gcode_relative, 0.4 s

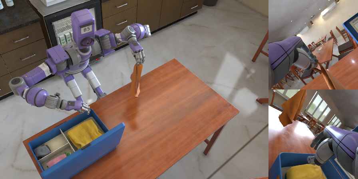R 500 -234 178, 27 38 -88, 51 72 47, 30, tips 15 24 124, 21 69 125, 4 69 126, -13 70 122. L 526 178 397, 58 -12 -81, -79 16 -59, 0, tips 14 -40 125, 21 -48 125, 4 -48 126, -13 -47 122. Base. Camera 1384 -568 1486, -49 41 -77, 61 79 3

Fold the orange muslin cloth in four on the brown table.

M100 (base) -18.6 19.9 0.0
